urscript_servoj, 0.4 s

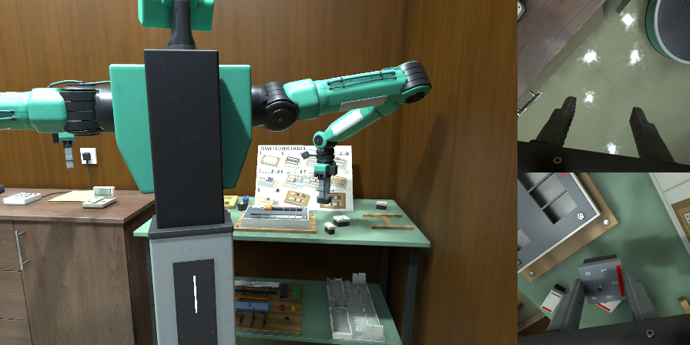R joints 33 102 -64 126 81 -60 -18, 329 -507 112, -1 0 -100, 73 -69 -1, 44. L joints 91 81 -88 123 92 -93 -33, 440 412 257, -1 0 -100, -96 -27 0, 62. Torso joints 668. Base. Camera -902 -2 459, 96 -19 -20, -20 -98 -2
servoj([0.5787, 1.7828, -1.1109, 2.1973, 1.4060, -1.0516, -0.3083]) # right
rq_move(153) # right
servoj([1.5906, 1.4214, -1.5403, 2.1484, 1.6003, -1.6160, -0.5693]) # left
rq_move(112) # left
set_torso([0.668])
set_base([0.000, 0.000, 0.0000])

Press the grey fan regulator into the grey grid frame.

servoj([0.6037, 1.4910, -0.9926, 2.3011, 1.2633, -1.3363, -0.2552]) # right
rq_move(190) # right
set_base([0.000, 0.000, 0.0001])
